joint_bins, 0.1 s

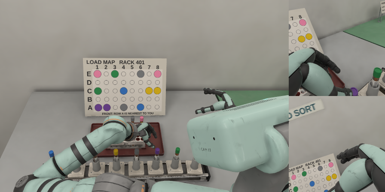R joints 49 15 -29 136 45 -105 136, 411 46 392, 30 88 -36, 95 -26 16, 81, tips 13 -10 103, 18 89 104, 3 90 105. L joints 11 60 -10 135 79 -68 79, 388 188 190, -1 -62 -78, -100 3 -1, 22, tips 13 -15 105, 13 -63 106, 5 -37 62. Torso joints 326. Camera -219 153 883, 78 10 -62, 17 -98 5

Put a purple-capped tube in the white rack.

128 128 128 128 128 128 128 255 128 128 128 128 128 128 128 128 128 126 125 125 130 123 127 129 71 128 128 128 128 128 128 128 128 128 128
